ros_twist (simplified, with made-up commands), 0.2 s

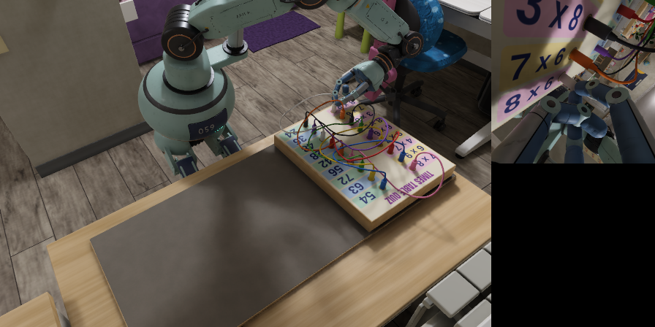R 313 297 77, -6 -88 -46, -9 -46 89, 16, tips 0 28 102, 7 7 146, -6 7 145. Base. Camera 948 -386 780, -61 34 -72, 54 84 -7

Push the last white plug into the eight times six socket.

twist: {linear: {x: 0.000, y: 0.000, z: 0.007}, angular: {x: 0.00, y: 0.00, z: 0.00}}
gripper: {position: 0.012}
thumb: {thumb_x: 0.000, thumb_y: 0.000, thumb_z: -0.005}
index: {index_x: -0.002, index_y: 0.012, index_z: 0.000}
middle: {middle_x: 0.008, middle_y: 0.012, middle_z: -0.003}
cmd_vel: {linear: {x: 0.000, y: 0.000}, angular: {z: 0.00}}
